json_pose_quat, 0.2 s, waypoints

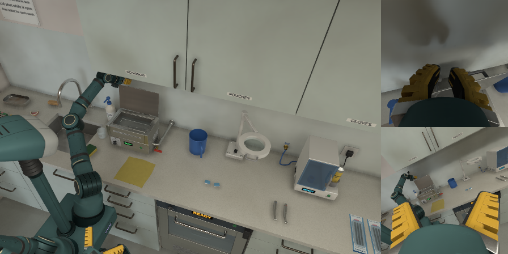R 382 -117 505, 8 99 -7, 97 -9 -24, 87. L -85 903 400, 29 78 -55, 94 -35 1, 19. Camera 758 -466 1446, -20 70 -68, 95 31 4
{"right": {"position": [0.382, -0.117, 0.505], "rotation": [0.521, -0.593, -0.427, -0.441], "gripper": 0.087}, "left": {"position": [-0.085, 0.903, 0.400], "rotation": [0.269, -0.721, -0.504, -0.393], "gripper": 0.019}}

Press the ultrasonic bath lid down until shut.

{"left": {"position": [-0.084, 0.918, 0.378], "rotation": [0.272, -0.720, -0.505, -0.391], "gripper": 0.017}}
